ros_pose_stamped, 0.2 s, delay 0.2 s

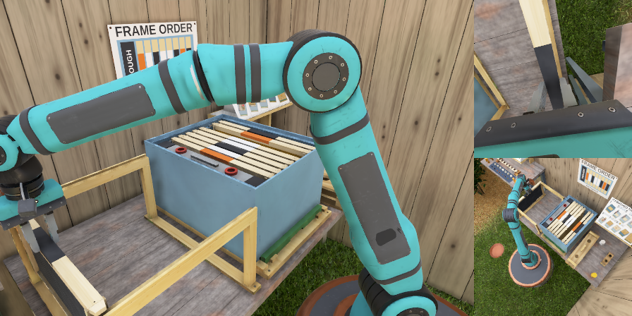R 707 458 288, 0 0 -100, 14 99 0, 27. Base. Camera 95 644 716, 50 -75 -44, -83 -55 -1
pose: {position: {x: 0.7074, y: 0.4581, z: 0.2878}, orientation: {x: 0.068, y: 0.998, z: -0.002, w: 0.002}}
gripper: {position: 0.0268}
base: {forward: 0.0000, left: 0.0000, turn_left: 0.000}

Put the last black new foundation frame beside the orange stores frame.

pose: {position: {x: 0.7069, y: 0.4580, z: 0.3982}, orientation: {x: 0.068, y: 0.998, z: 0.000, w: 0.004}}
gripper: {position: 0.0157}
base: {forward: 0.0000, left: 0.0001, turn_left: 0.000}
